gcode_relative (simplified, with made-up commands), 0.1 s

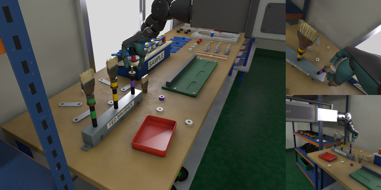R 756 -55 175, 0 0 -100, 100 0 0, 32, tips 15 24 122, 24 71 123, 6 71 123, -8 31 78, -18 32 70. Camera 382 533 480, 42 -74 -53, -87 -49 0

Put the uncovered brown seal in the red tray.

G91 G1 X0.5 Y1.0 Z-8.1
